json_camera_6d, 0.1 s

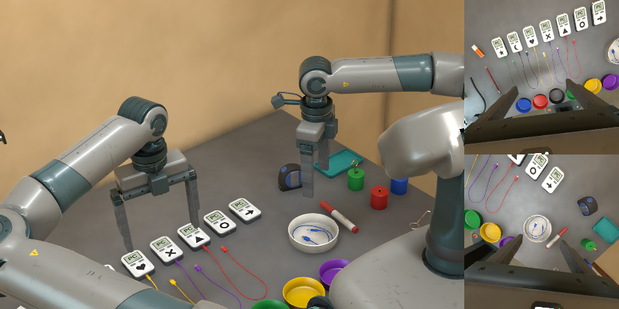R 192 54 1474, 7 83 55, 42 -53 74, 100. L -138 153 1268, 7 83 55, 89 -30 33, 128. Camera 1043, -7 -83 -55
{"right": {"position": [0.192, 0.054, 1.474], "rotation": [-0.906, -0.178, 0.384, 0.417, -0.529, 0.739], "gripper": 0.100}, "left": {"position": [-0.138, 0.153, 1.268], "rotation": [-0.441, -0.469, 0.765, 0.894, -0.298, 0.333], "gripper": 0.128}}

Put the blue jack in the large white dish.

{"right": {"position": [0.192, 0.050, 1.471], "rotation": [-0.906, -0.175, 0.385, 0.417, -0.528, 0.740], "gripper": 0.100}, "left": {"position": [-0.138, 0.153, 1.268], "rotation": [-0.441, -0.470, 0.765, 0.895, -0.298, 0.333], "gripper": 0.128}}
